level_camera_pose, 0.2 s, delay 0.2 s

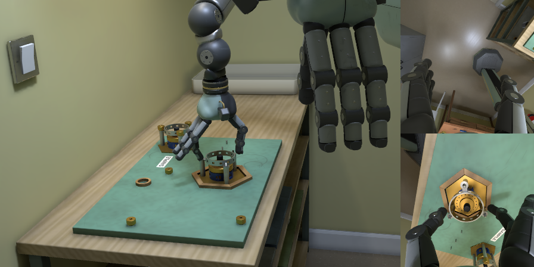R 18 454 1212, 1 100 1, -97 1 -26, 79, tips 0 -50 145, 23 102 129, 0 48 147, -23 100 132. L 118 158 524, 0 100 0, -9 0 100, 126, tips 0 76 145, 23 -74 147, 0 -74 147, -23 -74 147. Base. Camera 540, -2 32 95, 100 6 0
R504614553501600501403501474079t500500500i500500500m500500500r500500500 L530540381500600500491500600126t500500500i500500500m500500500r500500500 B500500500

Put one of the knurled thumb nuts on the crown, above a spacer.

R495608556500600501418501443079r500503498 L530539381500600500491500600126
